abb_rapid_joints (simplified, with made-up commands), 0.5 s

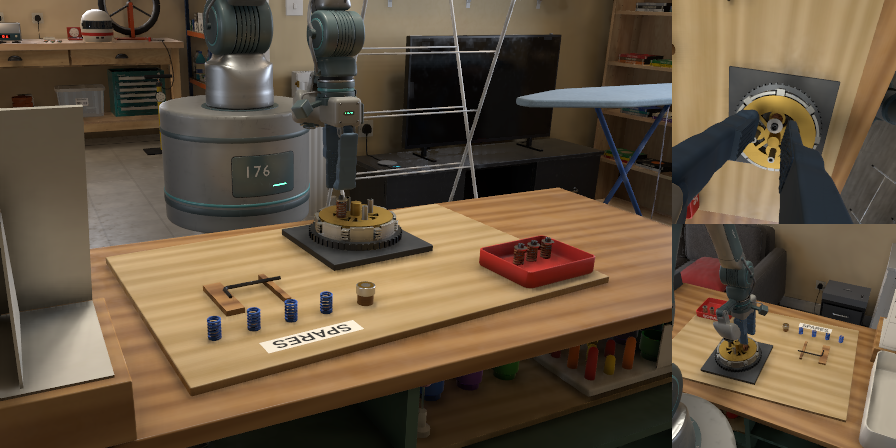R joints 0 30 125 -1 21 -80, 476 1 130, 5 -1 -100, -99 15 -5, 30. Torso joints 249. Base. Camera 1463 -563 431, -82 47 -32, 49 87 1
MoveAbsJ [-0.3,30.5,125.3,-1.1,21.0,-79.8], v10, fine, tool0;
g_MoveTo 30.1;
Set_torso [248.6];
Set_base [0.0,0.0,0.0];

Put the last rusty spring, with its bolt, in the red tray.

MoveAbsJ [-0.3,33.2,125.1,-1.3,18.5,-79.5], v40, fine, tool0;
Set_base [0.0,0.1,0.0];
